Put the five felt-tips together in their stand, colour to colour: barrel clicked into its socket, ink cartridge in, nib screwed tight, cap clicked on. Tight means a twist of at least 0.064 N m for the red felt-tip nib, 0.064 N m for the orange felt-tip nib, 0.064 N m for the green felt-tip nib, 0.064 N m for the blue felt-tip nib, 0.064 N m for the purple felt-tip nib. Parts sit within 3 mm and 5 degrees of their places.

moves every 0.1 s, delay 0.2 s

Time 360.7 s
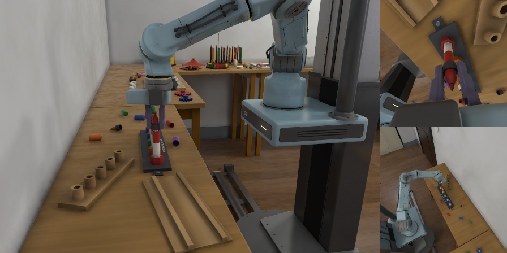C518 R479560449500600500402500518020e555480458

R498503497500540500500
R499502498501528499500
R499502499500516499510
hold
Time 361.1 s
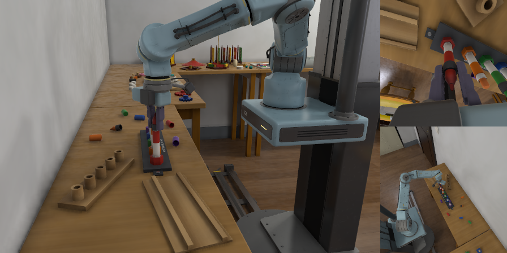C518 R478560448499600500431500572020e555483456

hold
hold
R501500500500494500500
R504500500500481500500
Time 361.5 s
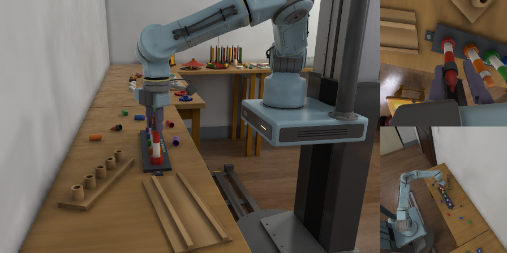C518 R478561447500600500438500578030e555484456

R505499500500468500500
R504499502500459500500
R503500505500455500500
R502500506500453500500
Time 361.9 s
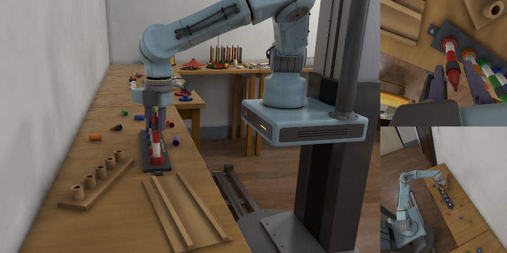C518 R479561448500600500415500552030e556483456

R500500506500452500500
R499500506500453500500
R498500505500453500500
R497500505500452500500
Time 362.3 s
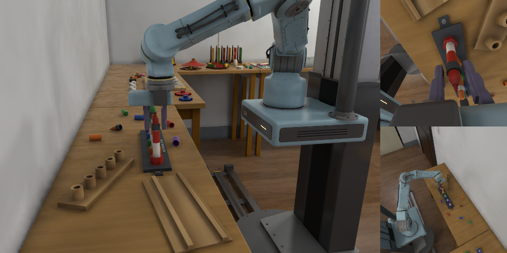C518 R480561450501600500401501484030e555480458

R496500505500452500500
R496500504500452500500
R495500503499451500500e495497504
R494500503499450500500
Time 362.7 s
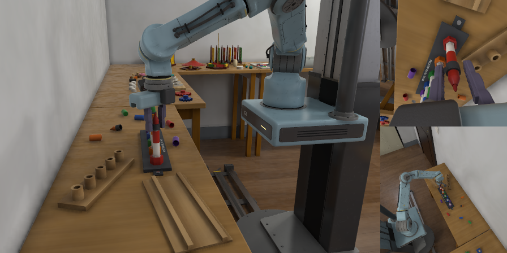C518 R478561452500600500443501418030e552477461

R494500501500450500500
R494500499500451500500
R494499498500450500500
R494499498500448500500
